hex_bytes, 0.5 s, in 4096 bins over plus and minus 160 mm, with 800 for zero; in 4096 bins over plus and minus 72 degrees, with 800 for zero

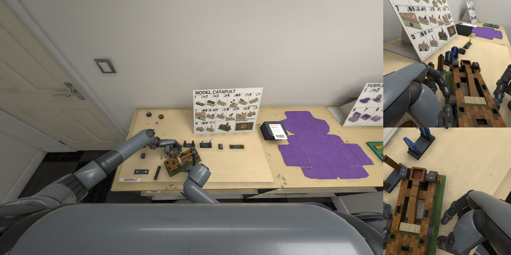R -33 722 199, -72 67 19, 69 70 15, 11, tips 17 27 123, 25 65 125, 6 44 75, -13 41 66. L -88 735 301, 45 75 -49, -72 -3 -70, 5, tips 17 -29 108, 25 -58 109, 6 -44 67, -13 -41 60. Base. Head 0 56. Camera 773, 0 83 56, 100 0 0

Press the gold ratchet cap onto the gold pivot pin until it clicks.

800800800800800800E388008008008008008008008008008008008007F48017F8800800800FFF8037F380880080E8018007F07E67FD7EA7DF800800800800800
